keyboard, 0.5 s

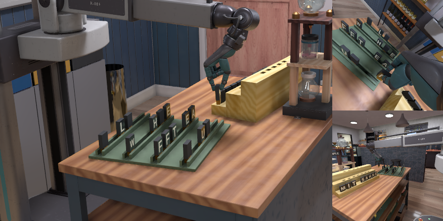R 144 520 1700, 10 99 -12, -97 13 21, 0, tips 15 39 121, 16 62 122, 7 32 73, -8 28 65, -17 31 57. Camera 664, -2 33 94, 100 5 0

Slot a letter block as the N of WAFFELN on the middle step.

> d28 r23 w47 q46 j2 thumb 1 1 0 middle 0 0 -1 ring 0 1 -1
